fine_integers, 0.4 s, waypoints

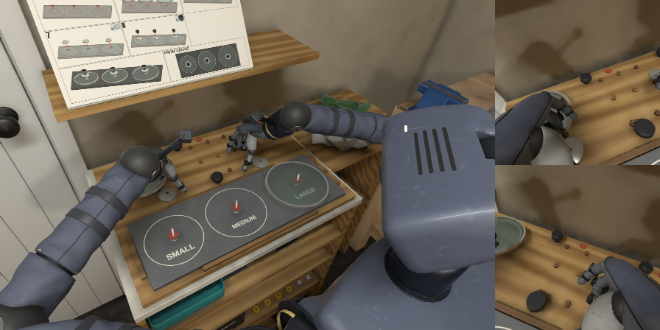R 567 -57 82, 0 42 -91, 100 -2 -1, 49, tips 15 3 125, 15 91 126, 6 44 74, -10 41 66, -21 39 59. L 573 126 90, -1 -42 -91, -100 3 0, 50, tips 15 -3 125, 15 -91 126, 6 -44 74, -10 -40 66, -21 -39 60. Base. Camera 11 306 671, 59 -43 -68, -54 -84 5
56749,-5674,8237,-20030,-19589,-4328,4897,1498,310,12454,1486,9061,12551,619,4352,7396,-980,4062,6590,-2097,3933,5929,57296,12575,9048,19532,-20042,4311,4956,1541,-278,12458,1501,-9099,12569,649,-4371,7445,-986,-3998,6589,-2149,-3864,5960,0,0,0

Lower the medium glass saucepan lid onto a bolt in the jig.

65579,8120,6831,-20062,-19593,-4414,4893,1491,288,12398,1488,9066,12570,618,4332,7463,-984,4068,6594,-2085,3868,5975,66100,25686,7433,19562,-20044,4327,4911,1548,-281,12460,1506,-9094,12572,646,-4372,7456,-988,-4002,6560,-2115,-3909,5940,-3,-1,-1
